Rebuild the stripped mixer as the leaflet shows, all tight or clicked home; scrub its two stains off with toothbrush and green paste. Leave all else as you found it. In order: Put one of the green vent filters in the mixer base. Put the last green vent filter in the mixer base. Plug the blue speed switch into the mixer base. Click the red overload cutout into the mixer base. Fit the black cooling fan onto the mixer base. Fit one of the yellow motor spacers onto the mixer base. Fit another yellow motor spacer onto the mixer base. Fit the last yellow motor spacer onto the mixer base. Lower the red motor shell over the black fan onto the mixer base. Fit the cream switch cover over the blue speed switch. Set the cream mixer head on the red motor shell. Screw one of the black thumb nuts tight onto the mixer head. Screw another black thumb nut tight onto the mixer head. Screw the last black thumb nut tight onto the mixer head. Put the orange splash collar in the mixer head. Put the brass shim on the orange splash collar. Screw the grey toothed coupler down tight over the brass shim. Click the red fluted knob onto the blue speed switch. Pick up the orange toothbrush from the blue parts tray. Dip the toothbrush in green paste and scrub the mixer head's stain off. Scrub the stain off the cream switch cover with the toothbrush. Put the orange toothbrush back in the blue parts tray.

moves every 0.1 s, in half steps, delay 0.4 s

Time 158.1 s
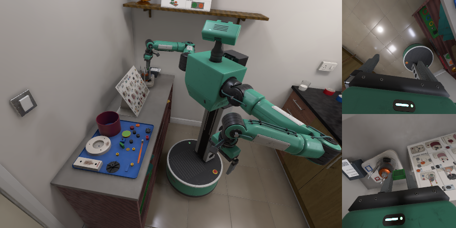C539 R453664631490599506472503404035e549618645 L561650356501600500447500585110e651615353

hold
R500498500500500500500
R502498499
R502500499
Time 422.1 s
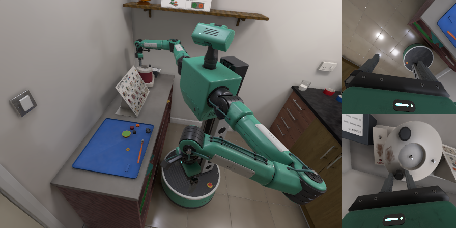C539 R430675661500600500541500409034e516610626 L522649336501600500463500593110e610616316

R502498499500390500500e498508501
R502498499500390500500
R502496499500390500500
R504496499500390500500
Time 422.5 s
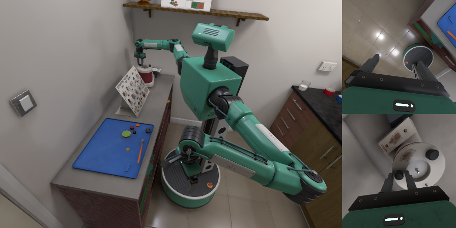C539 R430675661499600500595501469034e516610626 L522649336501600500463500593110e610616316

R504498499500396500500e498504501
R502498499500434500500
hold
hold
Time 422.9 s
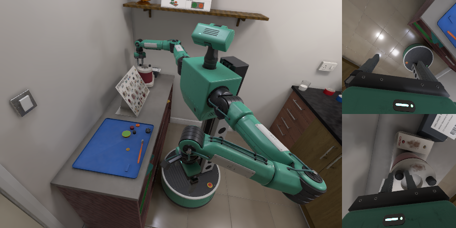C539 R429675661499600500587501549034e516611626 L522649336501600500463500593110e610616316

R503498501502500499500
hold
R502496499500500500500
R503496498498508501467
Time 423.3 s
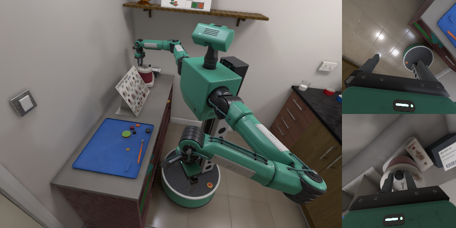C539 R430675661499600500553501585034e516611626 L522649336501600500463500593110e610616316

R503498498500546500500
R502498499500588500500
R502498499500606500500e502500499
R502498499500610500500
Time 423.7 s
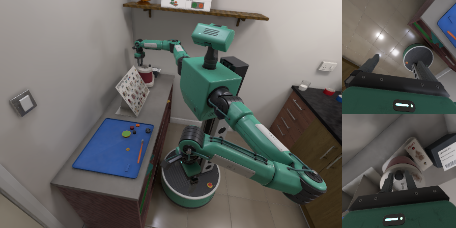C539 R430675661500600500553500585034e516611626 L522649336501600500463500593110e610616316

R502498499500612500500
R502498499501612502500e503502501
R502498499501610502500
R502498499501610502500
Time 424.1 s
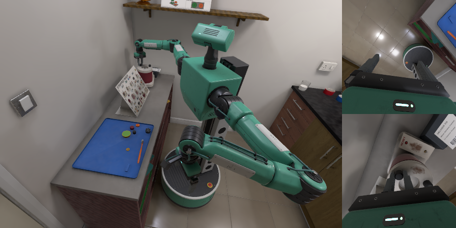C539 R430675661500600500589500545024e516611626 L522649336501600500463500593110e610616316

R502498499501610502500e498500501
R502498499501610502500
R502498499501612502500
R502498499501610502500e503502501
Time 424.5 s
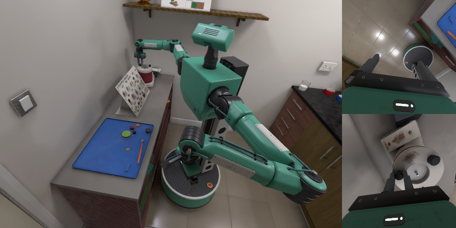C539 R430675661500600500593500464024e516611626 L522649336501600500463500593110e610616316

R502498499501610502500
R502498499501610502500
R502498499501610502500
R502498499503612501500e498500501
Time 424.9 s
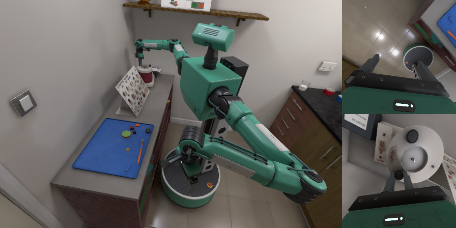C539 R430675661500600500536500407024e516610626 L522649336501600500463500593110e610616316

R502498499503610501500
R502498499503610501500
R502498499500612500500e500504500
R502498499500612500500
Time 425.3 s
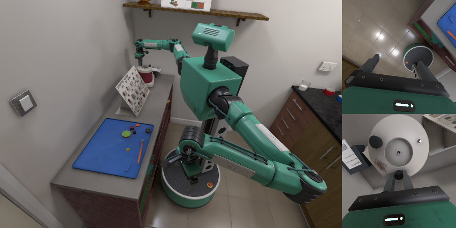C539 R430675661500600500456499410024e516610626 L522649336501600500463500593110e610616316

R502498499500610500500
R502498499500610500500
R502498499500610500500e496502501
R502498499500610500500
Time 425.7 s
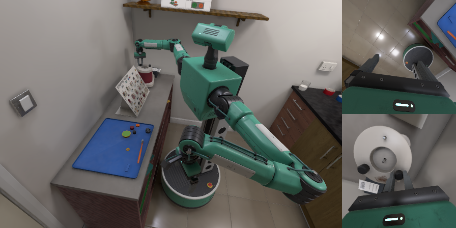C539 R430675661499600500404500473024e516610626 L522649336501600500463500593110e610616316

R502498499500612500500
R502498499500610500500
R502498499500610500500e502502499
R502498499500604500500
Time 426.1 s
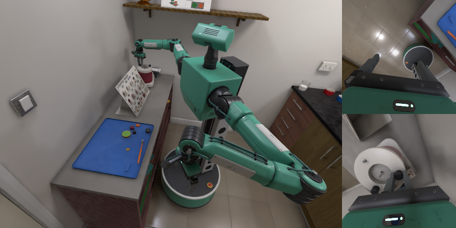C539 R430675661500600500415499552024e516609626 L522649336501600500463500593110e610616316

R502498499500564500500
R502498499500522500500
hold
hold
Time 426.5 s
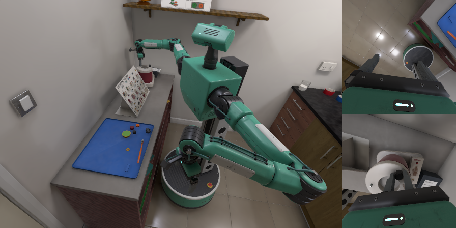C539 R430675661500600500482500598024e516609626 L522649336501600500463500593110e610616316

R502498499500454500510
R502498499500410500500e498504501
R503498501500392500500
R504498499500392500500
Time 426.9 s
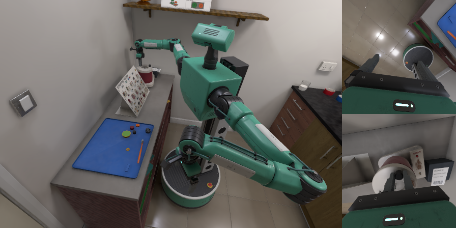C539 R430675661500600500510500599024e516609626 L522649336501600500463500593110e610616316

R504498499500392500500e498502501
R503496501500390500500
R503496501500390500500e498506501
R503498501500390500500
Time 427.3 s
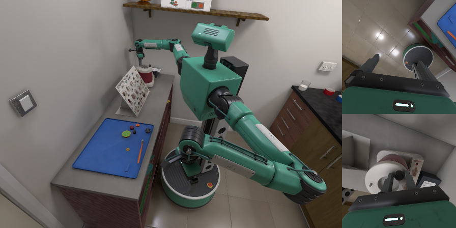C539 R429675661500600500458499591034e516609626 L522649336501600500463500593110e610616316

R502498499500390500500
R502498499500390500500e500506500
R502496499500392500500
R502498499500392500500
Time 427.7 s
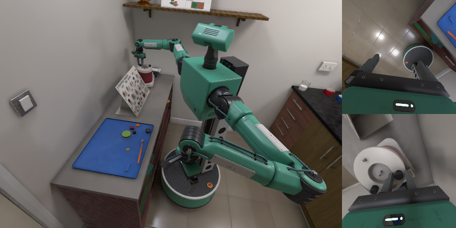C539 R430675661500600500405500531034e516609626 L522649336501600500463500593110e610616316

R503498498500390500500
R503498501500392500500e500502500
R503498501500392500500
R502498499500390500500
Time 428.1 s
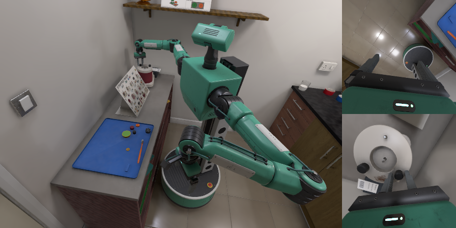C539 R430675661500600500413500451034e516610626 L522649336501600500463500593110e610616316

R502498499500390500500e504506499
R503496501500390500500
R503496501500392500500
R503498498500390500500
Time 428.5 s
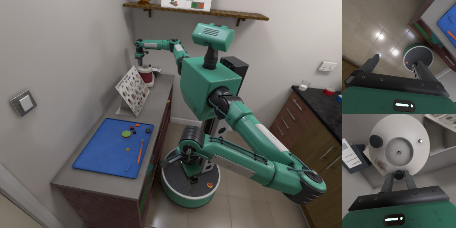C539 R430675661500600500466500406034e516610626 L522649336501600500463500593110e610616316

R503498498500390500500e501508502
R502498499500392500500
R503498501500390500500
R503498501500398500500
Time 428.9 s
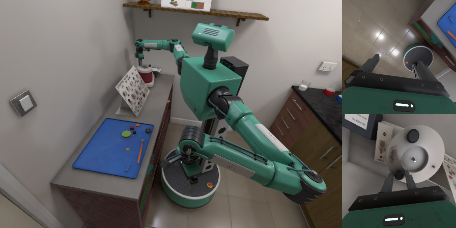C539 R430675661500600500555501416034e516610626 L522649336501600500463500593110e610616316

R502496499500436500500
R502496499
R502498499500496500500
hold
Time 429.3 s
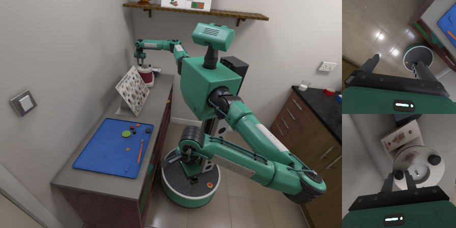C539 R430675661499600500599501484034e516611626 L522649336501600500463500593110e610616316

hold
R503496501500546500466e500506500
R503496501500592500500
R502498499500610500500
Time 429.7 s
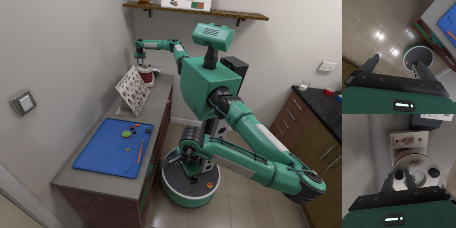C539 R430675661499600500599501513034e516610626 L522649336501600500463500593110e610616316

R502498499500610500500
R502498499501610502500e503502501
R502498499501608502500
R502498499500610500500
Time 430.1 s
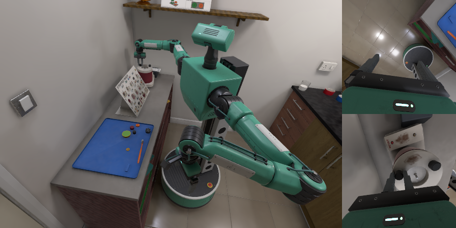C539 R430675661500600500598500479024e516611626 L522649336501600500463500593110e610616316

R502498499501610502500e498500501
R502498499501608502500
R502498499501608502500
R502498499501610502500e498498501
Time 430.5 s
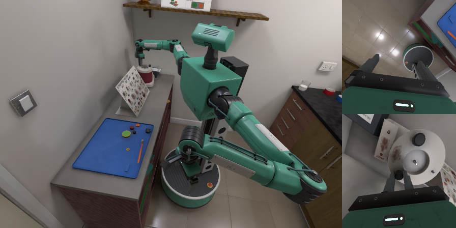C539 R430675661500600500559500420024e516611626 L522649336501600500463500593110e610616316

R502498499501610502500
R502498499501610502500
R502498499500610500500e502500499
R502498499500610500500
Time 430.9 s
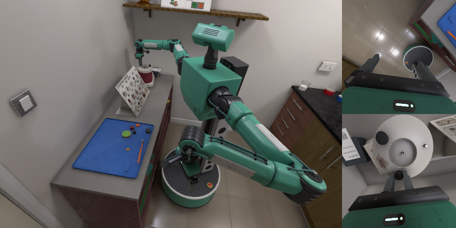C539 R430675661500600500472500404024e516610626 L522649336501600500463500593110e610616316

R502498499500610500500
R503498501500610500500e500502500
R503498501500610500500
R503498501500610500500
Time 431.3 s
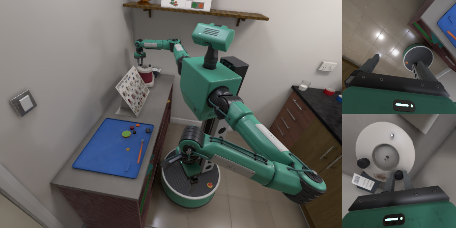C539 R430675661500600500410500456024e516609626 L522649336501600500463500593110e610616316

R502498499500464500500
hold
hold
hold
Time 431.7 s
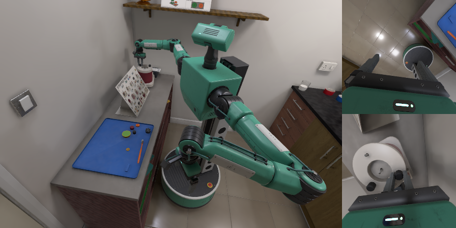C539 R430675661500600500406500535024e516609626 L522649336501600500463500593110e610616316

hold
R502498499500514500500e500506500
R502498499500530500500
R502498499500538500500
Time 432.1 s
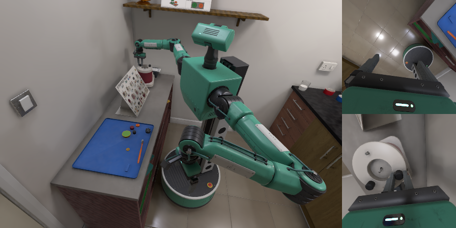C539 R430675661500600500402500520024e516609626 L522649336501600500463500593110e610616316

R502498499500540500500
R502498499500540500500
R503498501500538500500
R503498501500538500500
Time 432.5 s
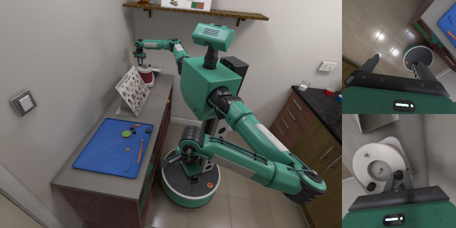C539 R430675661500600500404500530024e516609626 L522649336501600500463500593110e610616316

R503498501501536502500e501504502
R503498501501524502500
hold
hold
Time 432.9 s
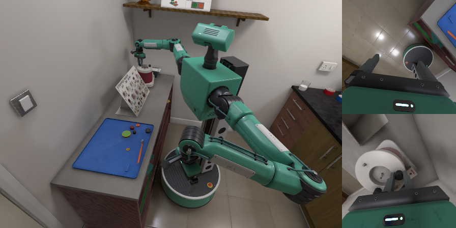C539 R430675661500600500416500555024e516609626 L522649336501600500463500593110e610616316

R503498501500504500512
hold
hold
hold
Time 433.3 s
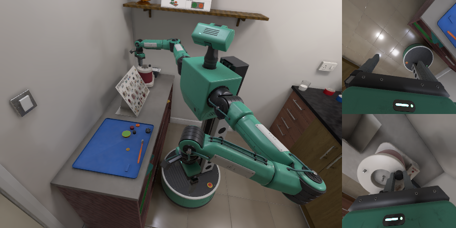C539 R430675661500600500426500567024e516609626 L522649336501600500463500593110e610616316

hold
hold
R503492498
R504466495500498500500
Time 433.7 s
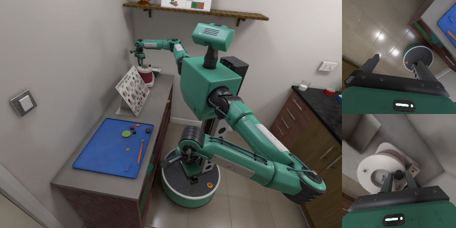C539 R430675661500600500427500568036e516609626 L522649336501600500463500593110e610616316

R504440488500494500500
R504426461500484500500
R508422431500470500500e527496503
R512432404500458500500e529500504
R512446387500450500500e528496502
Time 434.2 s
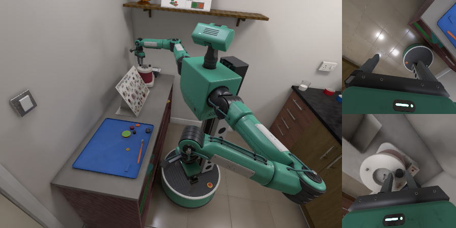C539 R430670660500600500426500568036e517609626 L522649336501600500463500593110e610616316

R511460378500446500500e518500502
R510472374499444498500
R512480373499444498500
R514488372499442498500
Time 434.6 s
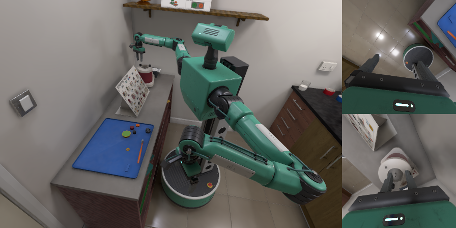C539 R431656644499600500412499547036e522608627 L522649336501600500463500593110e610616316

R512492370497442499500e487506499
R512496370497442499500e472512498
R512500370497442499500e463508496
R511504368497442499500e455504495
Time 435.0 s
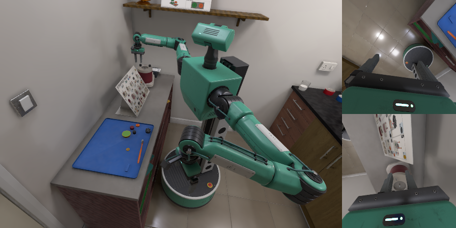C539 R433650617500600501400500508036e525607627 L522649336501600500463500593110e610616316

R512508370499444498500e444510493
R512510370499444498500
R511514371499442498500
R512518373497442499500
